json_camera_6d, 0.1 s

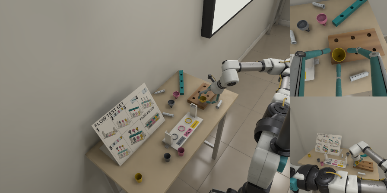R 394 5 1442, -25 36 90, 96 -2 28, 59, tips 0 -36 199, 31 18 199, -31 18 200. Base. Camera 1133, -11 -71 -69
{"arm": {"position": [0.394, 0.005, 1.442], "rotation": [-0.122, -0.931, 0.343, 0.961, -0.024, 0.276], "gripper": 0.059, "thumb": [0.000, -0.036, 0.199], "index": [0.031, 0.018, 0.199], "middle": [-0.031, 0.018, 0.200]}, "base": [0.000, 0.000, 0.000]}

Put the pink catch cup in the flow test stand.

{"arm": {"position": [0.384, -0.017, 1.393], "rotation": [-0.145, -0.927, 0.344, 0.955, -0.041, 0.294], "gripper": 0.060, "thumb": [0.000, -0.036, 0.199], "index": [0.031, 0.019, 0.199], "middle": [-0.032, 0.019, 0.200]}, "base": [0.000, 0.000, 0.000]}
